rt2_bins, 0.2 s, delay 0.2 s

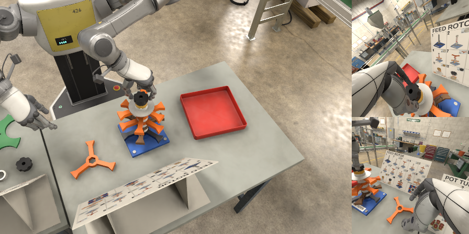R 581 -190 226, -4 42 -91, 100 9 0, 34, tips 13 16 134, 17 85 135, 7 47 80, -11 44 71. L 641 101 252, 0 0 -100, -45 -89 0, 30, tips 13 -18 134, 15 -81 135, 7 -48 67, -11 -46 60. Base. Camera 1185 -99 997, -47 30 -83, 46 89 6

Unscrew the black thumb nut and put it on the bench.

0 128 128 128 128 128 128 171 128 128 128 128 128 128 128 128 128 128 128 128 128 128 128 128 128 128 152 128 129 128 128 126 128 128 128 132 128 129 131 128 128 128
